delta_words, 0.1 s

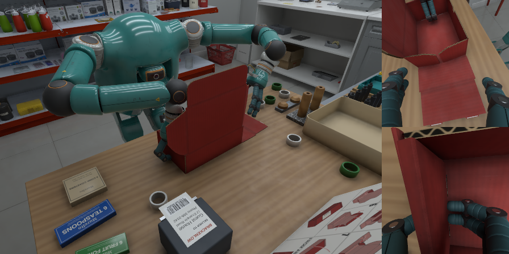R -71 533 576, -11 99 -10, 80 15 58, 5, tips 0 -12 128, 12 10 128, -12 10 129. L 182 453 775, -52 76 -38, -37 20 91, 126, tips 0 75 145, 12 -74 147, -12 -74 147. Base. Camera 1335, -1 58 82, 100 2 0

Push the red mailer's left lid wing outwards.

R left 1 down 12 tipleft 1 close 5t500509496i500495499m500494497 L right 11 up 2 near 1 tipnear 7 cw 11 tipright 10 close 2t500496501i500504501m500504501 B500500500
